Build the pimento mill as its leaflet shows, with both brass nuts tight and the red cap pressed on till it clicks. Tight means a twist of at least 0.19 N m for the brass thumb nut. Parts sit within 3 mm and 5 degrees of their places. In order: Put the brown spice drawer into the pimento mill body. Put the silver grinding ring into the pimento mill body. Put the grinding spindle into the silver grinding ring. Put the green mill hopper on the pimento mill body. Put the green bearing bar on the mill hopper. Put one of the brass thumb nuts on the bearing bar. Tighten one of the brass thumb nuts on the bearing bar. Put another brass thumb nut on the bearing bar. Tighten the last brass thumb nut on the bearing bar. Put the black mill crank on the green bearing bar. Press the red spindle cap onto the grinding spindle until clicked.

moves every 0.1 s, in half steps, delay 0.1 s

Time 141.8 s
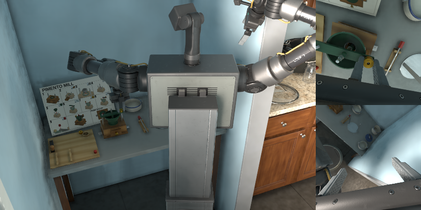C534 R593629576483583553527452584110e656598500 L440772640500600500598500522022e399672607

L500498500500622500500e505484507
L500498500500620500500
L500498500500620500500
L500498500500622500500
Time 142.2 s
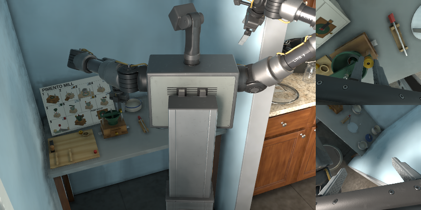C534 R593629576483583553526452584110e656598500 L440772640500600500588500452022e400670608

L502498501500616500500
L502498501500602500500e507484508
L503498499500574500500
L501498498500540500500
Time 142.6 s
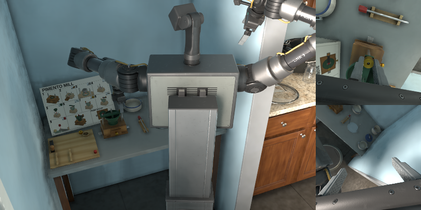C534 R592629576483583553526452584110e656598500 L440772640500600500530500405023e400668609

hold
hold
hold
L500498500500500500513
hold
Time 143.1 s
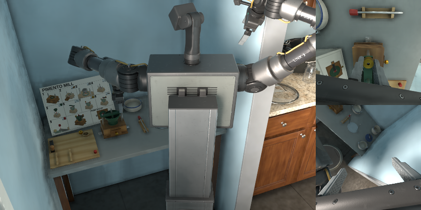C534 R593629576483583553526452584110e657598500 L440772640500600500513500401023e401667609

hold
hold
hold
hold
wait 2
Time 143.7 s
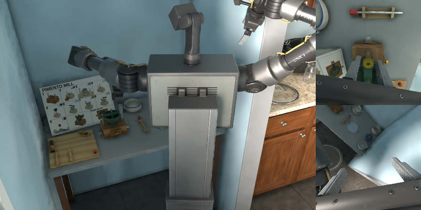C534 R593629576483583553526452584110e657598500 L440772640500600500513500401036e401667609

L501502498
hold
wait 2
L496484500500498500500
L489466499500490500500
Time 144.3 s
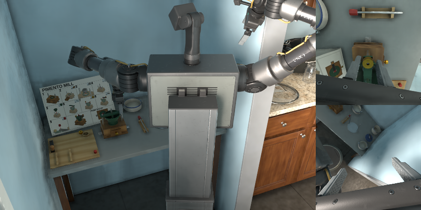C534 R593629576483583553526452584110e657598500 L440772640500600500513500401036e401667609

L467448494500466500500
L442444489500438500500
L420456484500416500500
L412474482500406500508
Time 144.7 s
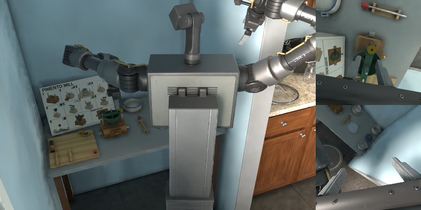C534 R593629576482583553527452584110e657598500 L430761638500600500548500412036e393663600

L408490482500402500500
L408498485500402500500
L408500484499402502500e470502445
L409500483499404502500e475500450
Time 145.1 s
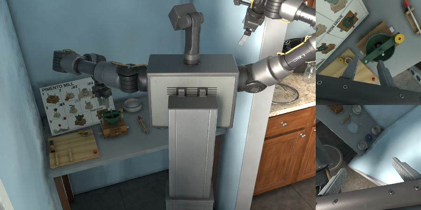C534 R592629576483583553526452584110e657598500 L414760635501600500589500454044e387663590

L408500482500402500500e476502448
L408500482500402500500
L407506484500402500500
L408516485499404502500
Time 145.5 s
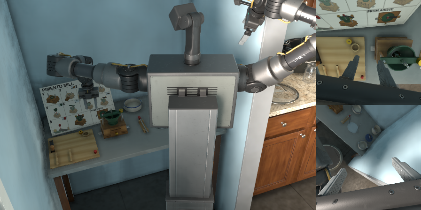C534 R593629576483583553527452584110e657598500 L396760631501600500598499520044e382664580

L415544486499406502500
L421574487499414502500
L440604488500436500500
L461618492502460501500
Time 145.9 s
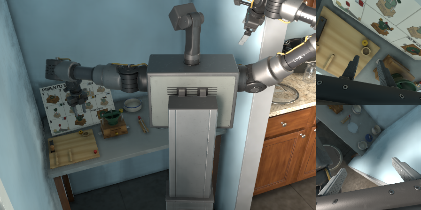C534 R593629576482583553527452584110e657598500 L378773628501600499565500576044e381670578

L481614497502480501500e521548541
L496596500e523542537
L502568501
L503542499
